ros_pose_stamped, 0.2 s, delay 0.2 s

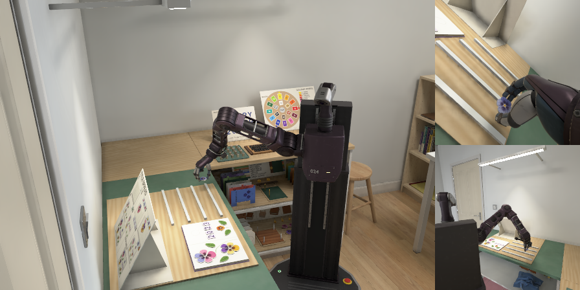R 75 -572 889, 5 1 -100, 58 -82 2, 31, tips 13 17 105, 20 61 106, 5 61 106, -9 34 53, -18 33 48. Base. Camera 1783 -24 1819, -89 -24 -39, -25 97 -3
pose: {position: {x: 0.0754, y: -0.5722, z: 0.8889}, orientation: {x: 0.953, y: 0.303, z: 0.026, w: 0.004}}
gripper: {position: 0.0314}
thumb: {thumb_x: 0.0128, thumb_y: 0.0173, thumb_z: 0.1046}
index: {index_x: 0.0199, index_y: 0.0613, index_z: 0.1057}
middle: {middle_x: 0.0049, middle_y: 0.0613, middle_z: 0.1055}
ring: {ring_x: -0.0087, ring_y: 0.0339, ring_z: 0.0530}
little: {little_x: -0.0178, little_y: 0.0331, little_z: 0.0476}
base: {forward: 0.0000, left: 0.0000, turn_left: 0.000}

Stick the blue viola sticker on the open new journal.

pose: {position: {x: 0.1852, y: -0.5704, z: 0.9410}, orientation: {x: 0.959, y: 0.282, z: 0.030, w: 0.003}}
gripper: {position: 0.0164}
thumb: {thumb_x: 0.0129, thumb_y: 0.0217, thumb_z: 0.1040}
index: {index_x: 0.0197, index_y: 0.0597, index_z: 0.1055}
middle: {middle_x: 0.0049, middle_y: 0.0585, middle_z: 0.1049}
ring: {ring_x: -0.0089, ring_y: 0.0341, ring_z: 0.0529}
little: {little_x: -0.0175, little_y: 0.0330, little_z: 0.0474}
base: {forward: 0.0000, left: 0.0000, turn_left: -0.001}
